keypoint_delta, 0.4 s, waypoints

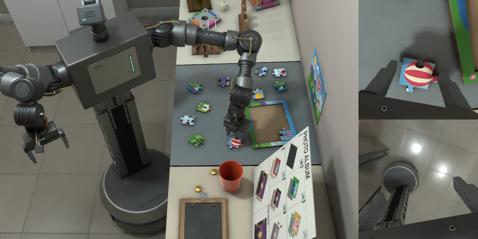R -551 1200 840, 0 100 0, -87 0 -49, 110. L 138 1626 1184, 0 100 0, 89 0 -46, 68. Base. Camera 2557, -6 78 62, 100 8 0

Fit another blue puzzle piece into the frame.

R500500500 L501518500498501499497500499 B500500500
